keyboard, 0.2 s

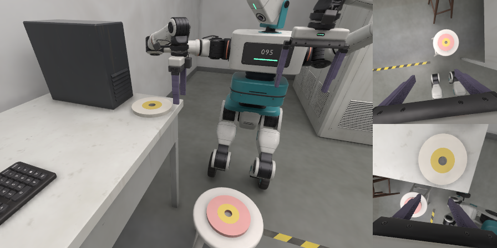R -23 315 733, 0 100 -1, 25 1 97, 90. L 370 207 583, 0 100 0, -96 0 29, 128. Camera 1191, 1 52 85, 100 -1 0

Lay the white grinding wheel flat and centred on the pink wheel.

R> a36 w29
